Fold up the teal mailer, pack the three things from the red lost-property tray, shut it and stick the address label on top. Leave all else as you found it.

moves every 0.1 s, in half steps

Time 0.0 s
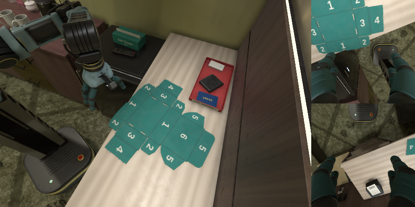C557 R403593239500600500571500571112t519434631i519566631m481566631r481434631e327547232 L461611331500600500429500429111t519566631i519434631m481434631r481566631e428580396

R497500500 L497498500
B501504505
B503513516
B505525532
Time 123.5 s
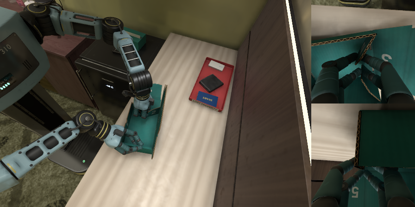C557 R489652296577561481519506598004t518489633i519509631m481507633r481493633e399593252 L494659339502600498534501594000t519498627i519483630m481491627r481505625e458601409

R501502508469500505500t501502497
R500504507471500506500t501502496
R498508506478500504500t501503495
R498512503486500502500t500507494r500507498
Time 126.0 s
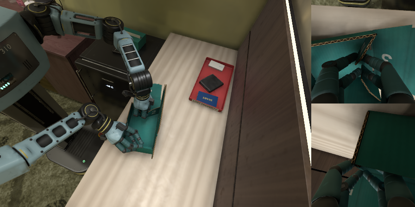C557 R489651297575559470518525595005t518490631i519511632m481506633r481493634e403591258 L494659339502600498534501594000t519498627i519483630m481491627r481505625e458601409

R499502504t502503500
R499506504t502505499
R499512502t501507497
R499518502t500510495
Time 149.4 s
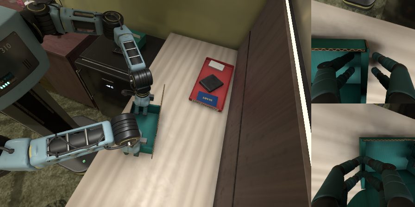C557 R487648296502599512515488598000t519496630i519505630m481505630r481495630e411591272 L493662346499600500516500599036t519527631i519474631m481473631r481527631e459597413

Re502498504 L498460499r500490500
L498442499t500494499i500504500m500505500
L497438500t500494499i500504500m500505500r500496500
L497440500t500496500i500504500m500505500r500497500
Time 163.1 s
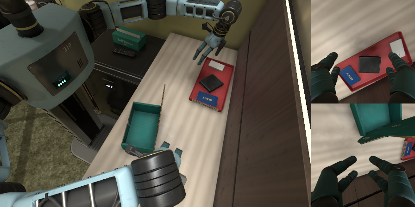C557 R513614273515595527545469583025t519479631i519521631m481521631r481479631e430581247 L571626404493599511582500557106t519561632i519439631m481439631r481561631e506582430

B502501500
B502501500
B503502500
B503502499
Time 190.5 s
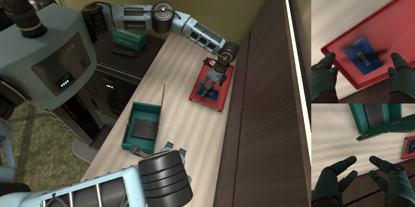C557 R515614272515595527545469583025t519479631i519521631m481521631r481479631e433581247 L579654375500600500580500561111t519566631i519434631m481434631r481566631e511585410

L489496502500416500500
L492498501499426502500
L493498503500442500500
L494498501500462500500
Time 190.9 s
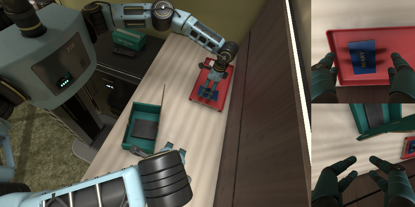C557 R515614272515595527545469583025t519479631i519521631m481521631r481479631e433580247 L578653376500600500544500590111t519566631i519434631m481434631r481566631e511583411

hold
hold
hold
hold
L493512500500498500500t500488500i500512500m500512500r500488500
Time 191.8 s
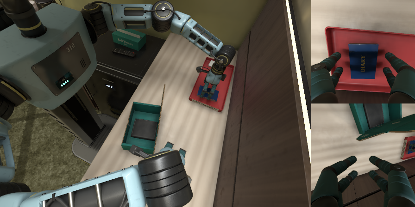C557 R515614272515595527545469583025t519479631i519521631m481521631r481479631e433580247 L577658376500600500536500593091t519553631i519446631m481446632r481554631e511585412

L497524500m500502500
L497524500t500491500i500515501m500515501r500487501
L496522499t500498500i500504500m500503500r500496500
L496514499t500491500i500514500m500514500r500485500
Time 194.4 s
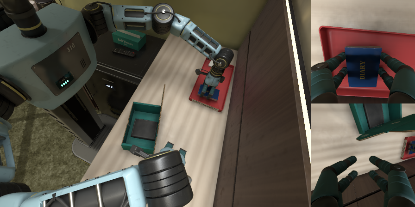C557 R515614272515595527545469583025t519479631i519521631m481521631r481479631e433580247 L577661376500600500536500593065t519540631i519459631m481459631r481540631e511587411

L489446502
L468450507500502500500
L440454511
L408460518500504500500
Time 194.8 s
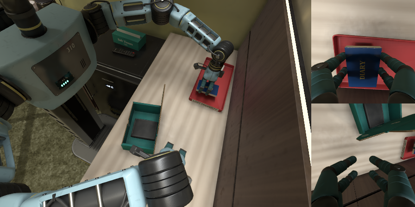C557 R515614272515595527545469583025t519479631i519521631m481521631r481479631e433580247 L571652377501600500537500593065t519540631i519459631m481459631r481540631e510580418

L386466519
L374470518499504502500e465480600
L371472516499504502500e462490591
L370474513500504503500e463492577
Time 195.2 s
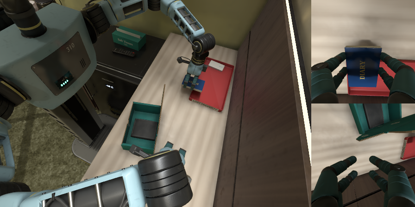C557 R515614273515595527545469583025t519479631i519521631m481521631r481479631e433580247 L553647379501600500539500592065t519540631i519459631m481459631r481540631e504575437

L370474510500504503500e462494567
L369478505500504503500
L369480498500504503500
L368482485500504503500
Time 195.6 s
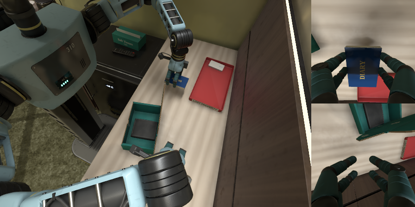C557 R515614273515595527545469583025t519479631i519521631m481521631r481479631e433580247 L528643380501600500541500591065t519540631i519459631m481459631r481540631e497574448

L373484471
L377488456
L382490445500498503500
L384492435500496503500e527466448
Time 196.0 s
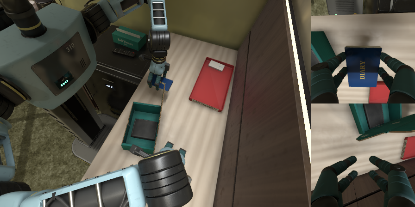C557 R515614272515595527545469583025t519479631i519521631m481521631r481479631e433580247 L508641372501600500541499591065t519540631i519459631m481459631r481540631e497573448

L392494431499494502500e531460426
L409496428499494502500e532460417
L429498427e523446406
L446500420499494504500e492392377
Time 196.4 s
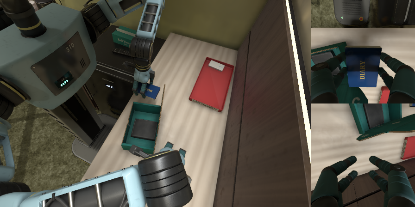C557 R515614272515595527545469583025t519479631i519521631m481521631r481479631e433580247 L493640360501600500538499592065t519540631i519459631m481459631r481540631e502565434

L465502404499492502500e466364345
L482504387499486502500e449378331
L493506375498482499500e449422334
L500508372497478500500e452460348
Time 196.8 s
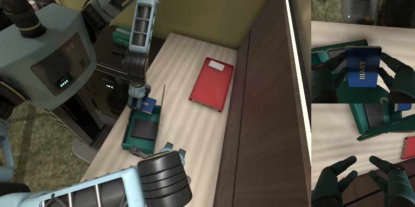C557 R515614272515595527545469583025t519479631i519521631m481521631r481479631e433580247 L490642340500600501531499595065t519540631i519459631m481459631r481540631e496545407

L506510381496476499500e456484365
L509512398496476499500e463498390
L509510423497480498500e472506419
L506506447498486499500e482508446
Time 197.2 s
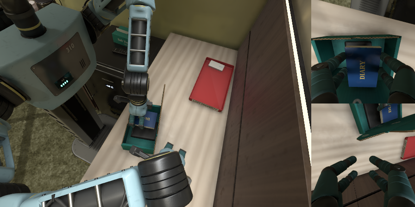C557 R515614272515595527545469583025t519479631i519521631m481521631r481479631e433580247 L491643325500600501519499598065t519540631i519459631m481459631r481540631e489543386

L503502472497492500500e491506471
hold
hold
L500498503498500499500
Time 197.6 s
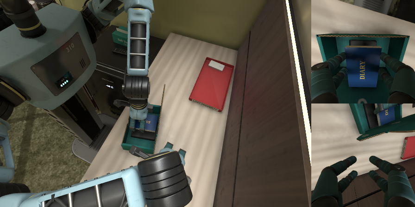C557 R515614272515595527545469583025t519479631i519521631m481521631r481479631e433580247 L492644321500600500515500599065t519540631i519459631m481459631r481540631e488543383

hold
L499506502
L497524500
L497544500e500518473
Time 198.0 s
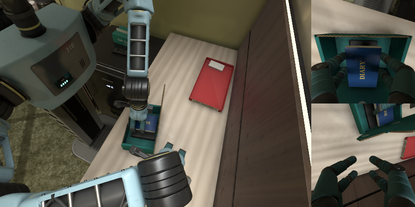C557 R515614272515595527545469583025t519479631i519521631m481521631r481479631e433580247 L492646321500600500515500599065t519540631i519459631m481459631r481540631e488544382

L499558502e500522466
L499558502e498524464
L499548502
L499536502
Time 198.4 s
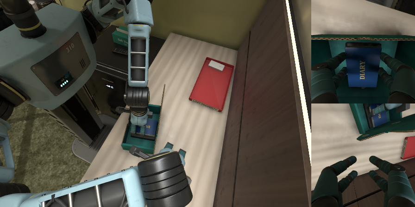C557 R515614272515595527545469583025t519479631i519521631m481521631r481479631e433580247 L492656321500600500515500599065t519540631i519459631m481459631r481540631e487547376

L499528504
L498520503
hold
L499504502
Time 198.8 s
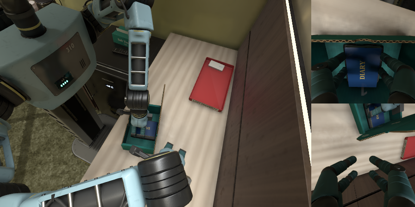C557 R515614272515595527545469583025t519479631i519521631m481521631r481479631e433580247 L492659321500600500515500599065t519540631i519459631m481459631r481540631e488549374

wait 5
L500498503
L502498504
hold
hold
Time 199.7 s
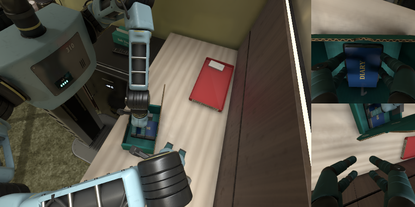C557 R515614272515595527545469583025t519479631i519521631m481521631r481479631e433580247 L492659321500600500515500599065t519540631i519459631m481459631r481540631e488549375

hold
L498500503t500477496i500538490m500538490r500464491
Lt500490499i500516498m500516498r500484498
Lt500501500i500499500m500499500r500501500
Lt500503500i500497500m500497500r500503500
Lt500504500i500496500m500496500r500505500
Lt500514500i500486500m500486500r500514500
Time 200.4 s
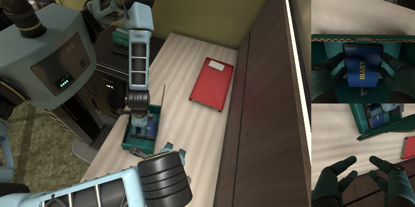C557 R515614272515595527545469583025t519479631i519521631m481521631r481479631e433580247 L492660321500600500515500599071t519544631i519456631m481456631r481543631e488549375

Lt500518500i500482500m500482500r500518500
Lt500513500i500487500m500487500r500514500
hold
Lr500502500
hold
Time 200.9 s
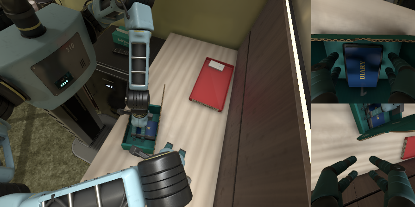C557 R515614272515595527545469583025t519479631i519521631m481521631r481479631e433580247 L492660321500600500515500599103t519560631i519441632m481440632r481560631e488549375

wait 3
L499498502
L499478502
L499452502
L500428507
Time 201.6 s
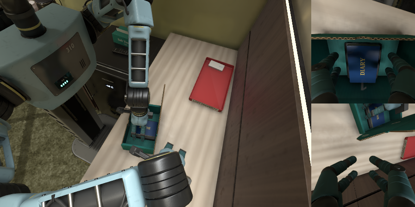C557 R515614272515595528545469583025t519479631i519521631m481521631r481479631e433580247 L492655321500600500515500599103t519560631i519441631m481440632r481560631e487548376

L498418513500504500500
L496430529500508500500
L495448548500514500500
L499466578500520500500
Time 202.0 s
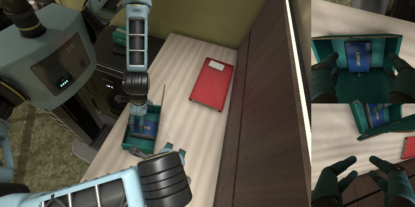C557 R515614272515595528545468583025t519479631i519521631m481521631r481479631e433580247 L492643326501600499521501598103t519560631i519441631m481440632r481560631e486541385

L502476604502526501500
L506484622502530501500
L510488630502536501500
L515492634502540501500e509498629
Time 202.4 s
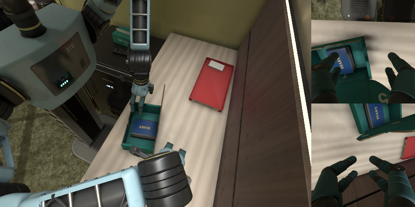C557 R515614272515595528545469583025t519479631i519521631m481521631r481479631e433580247 L493640347500600499539501592103t519560631i519441631m481440632r481560631e486536403

L521494633503544500500e522528651
L535496626503548500500e537570669
L555500616504552501500e539600666
L573502604513554502500e533608629
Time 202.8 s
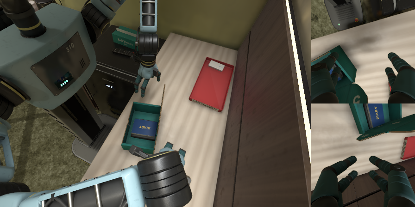C557 R515614272515595527545469583025t519479631i519521631m481521631r481479631e433580247 L498640366500600499561501579103t519560631i519441631m481440632r481560631e491545431

L585502595524556500500e528598581
L588502587534558500500e527580541
L590500584542558500500e527566517
L591502582543556501500e526560509
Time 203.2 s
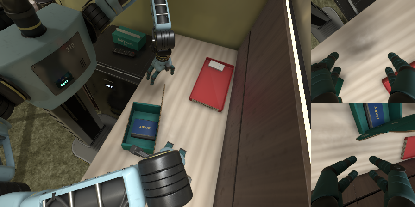C557 R515614272515595527545469583025t519479631i519521631m481521631r481479631e433580247 L515640383501598518587490549103t519560631i519441631m481440632r481560631e495560444

L596502583540554502500e523558506
L601504582536552501500e519558508
L607504577533552502500e516546502
L612508570532550500500e517532490
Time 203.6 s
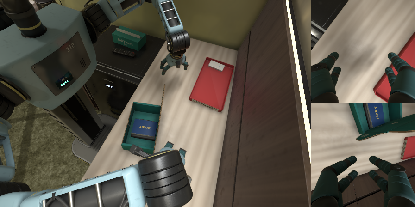C557 R515614273515595527545469583025t519479631i519521631m481521631r481479631e433580247 L531640396507594534597485521103t519560631i519441631m481440632r481560631e498570445

L614508564532550500500e519530484
L616510558530548499500
L618512555529546501500e520524475
L619512553527542500500e521520471
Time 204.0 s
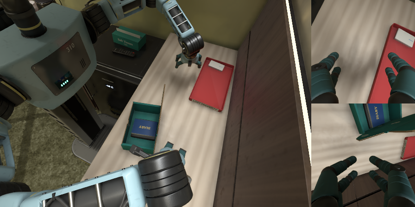C557 R515614272515595527545469583025t519479631i519521631m481521631r481479631e433580247 L554642408518586547598487487103t519560631i519441631m481440632r481560631e501574443

L619514553524540500500e521524471
L619514550523538499500e522530469
L620518549521536498500e522528462
L620520546520534500500
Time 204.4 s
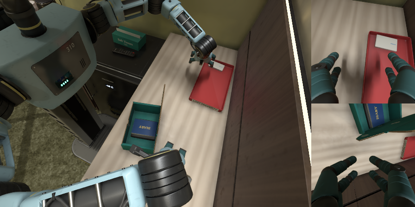C557 R515614273515595527545469583025t519479631i519521631m481521631r481479631e433580247 L576645417528580553593491465103t519560631i519441631m481440632r481560631e505579438

L622520543518532498500
L614520537517530497500
L606520531514526498500
L584516523511520498500
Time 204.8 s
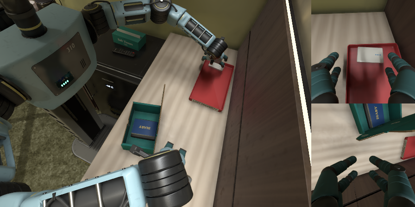C557 R515614273515595527545469583025t519479631i519521631m481521631r481479631e433581247 L596649423536575555586496449103t519560631i519441631m481440632r481560631e509584427

L560512516510516497500
L533506509
hold
hold
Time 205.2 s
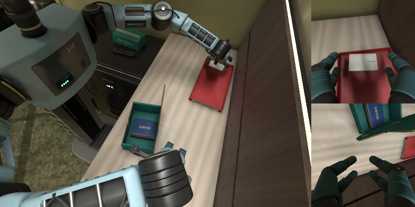C557 R515614272515595527545469583025t519479631i519521631m481521631r481479631e433580247 L602650425539573555583497445103t519560631i519441631m481440632r481560631e511588420

hold
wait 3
L497498498
L495498497
hold
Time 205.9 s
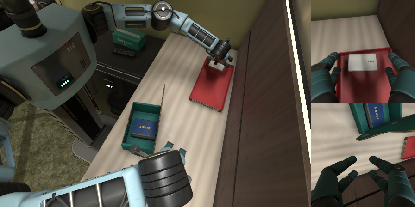C557 R515614272515595527545469583025t519479631i519521631m481521631r481479631e433581247 L602650425540573556583497445103t519560631i519441631m481440632r481560631e511588420

hold
hold
L500510507
L503522512
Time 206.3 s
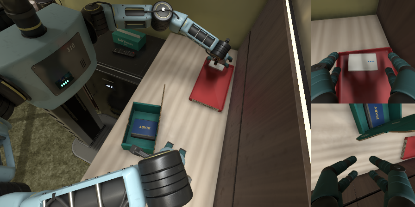C557 R515614272515595527545469583025t519479631i519521631m481521631r481479631e433581247 L602651425540573556583497445103t519560631i519441631m481440632r481560631e511589420

L505530513
L503530512
L501528508
L498524506
